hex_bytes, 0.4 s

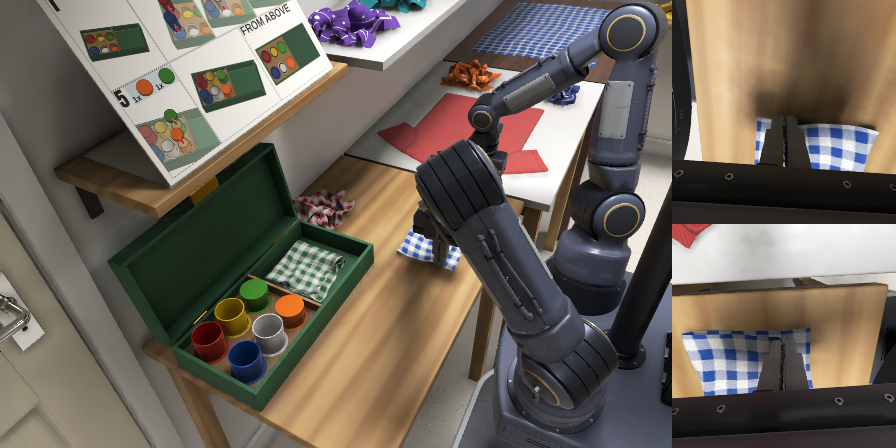R 294 773 1025, 0 100 0, 87 0 -49, 2. L 166 773 798, 1 100 -1, -87 1 49, 2. Base. Camera 802, -5 64 77, 100 8 0

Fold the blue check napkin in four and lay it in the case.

7FA82B83A800800800F6D8047D3838800800800F75800800800
